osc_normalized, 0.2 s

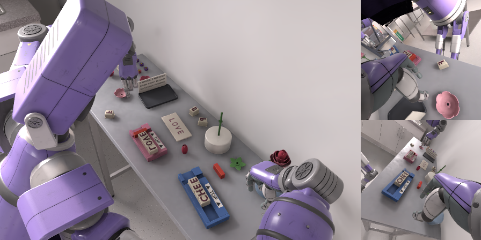R 459 -306 1012, -1 0 -100, 16 99 0, 24, tips 15 20 124, 15 75 125, 6 43 74, -10 40 66. L 427 308 950, -1 -1 -100, 42 91 -1, 24, tips 15 -20 124, 15 -74 125, 6 -43 74, -10 -40 66. Base. Camera 48 -531 1718, 42 56 -72, 81 -59 1

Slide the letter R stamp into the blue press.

[0.000, 0.000, 0.000, 0.000, 0.000, 0.000, 0.50, 0.000, 0.000, 0.000, 0.000, 0.000, 0.000, 0.000, 0.000, 0.000, 0.000, 0.000, 0.000, 0.150, 0.266, -0.004, 0.004, -0.009, 0.218, 0.50, 0.000, 0.000, 0.000, 0.000, 0.000, 0.000, 0.000, 0.000, 0.000, 0.000, 0.000, 0.000, 0.000, 0.000, 0.000]
